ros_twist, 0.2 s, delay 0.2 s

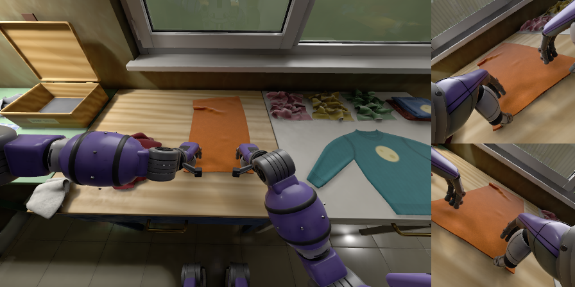R 436 -94 810, 5 10 -99, 100 4 5, 45, tips 14 17 125, 21 77 126, 4 76 125, -12 77 121. L 440 73 810, 4 -11 -99, -99 15 -5, 45, tips 15 -16 124, 21 -77 125, 4 -77 125, -13 -77 121. Base. Head 0 53. Camera 164 0 1295, 61 0 -79, 0 -100 0

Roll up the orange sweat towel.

right_twist: {linear: {x: 0.001, y: -0.001, z: -0.010}, angular: {x: 0.00, y: 0.00, z: 0.00}}
right_gripper: {position: 0.045}
right_thumb: {thumb_x: 0.000, thumb_y: 0.000, thumb_z: 0.000}
right_index: {index_x: 0.000, index_y: 0.000, index_z: 0.000}
right_middle: {middle_x: 0.000, middle_y: 0.000, middle_z: 0.000}
right_ring: {ring_x: 0.000, ring_y: 0.000, ring_z: 0.000}
left_twist: {linear: {x: 0.000, y: 0.000, z: -0.010}, angular: {x: 0.00, y: 0.00, z: 0.00}}
left_gripper: {position: 0.045}
left_thumb: {thumb_x: 0.000, thumb_y: 0.000, thumb_z: 0.000}
left_index: {index_x: 0.000, index_y: 0.000, index_z: 0.000}
left_middle: {middle_x: 0.000, middle_y: 0.000, middle_z: 0.000}
left_ring: {ring_x: 0.000, ring_y: 0.000, ring_z: 0.000}
cmd_vel: {linear: {x: 0.000, y: 0.000}, angular: {z: 0.00}}
head: {pan: 0.00, tilt: 0.00}
